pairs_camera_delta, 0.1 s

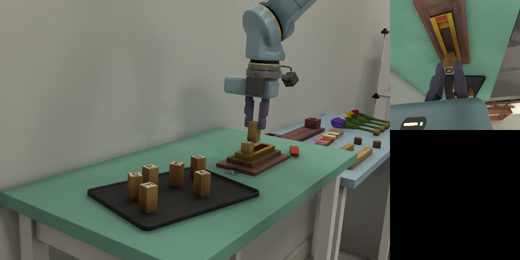R 129 -14 891, -5 97 22, 82 17 -55, 18. Camera 268, 5 -97 -22

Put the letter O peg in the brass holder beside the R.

position x=-1 y=+16 z=+3 grip=-18
